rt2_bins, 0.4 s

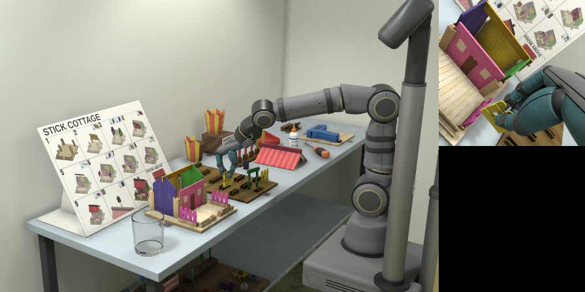R 430 177 101, 0 -1 -100, 100 10 0, 1, tips 13 29 105, 18 44 105, 3 42 106. Base. Camera -380 1413 653, 53 -79 -30, -83 -56 0

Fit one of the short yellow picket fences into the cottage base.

0 116 195 127 128 129 112 255 128 128 128 128 128 128 128 128 128 128 128 128
